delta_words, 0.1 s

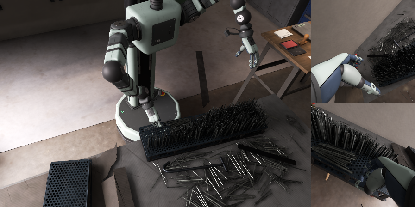R 68 1091 790, 42 90 9, 19 1 -98, 2, tips 15 28 90, 15 50 91, 5 36 62, -8 34 55. L 458 752 924, 0 100 0, -54 0 84, 81, tips 13 10 103, 18 -89 104, 3 -89 105, -11 -90 102. Base. Camera 1161, 3 76 65, 100 -4 0

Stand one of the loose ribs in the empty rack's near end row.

R right 1 open 2t500499501i500502501m500500501r500500501 L right 0 tipaway 0 B500500500
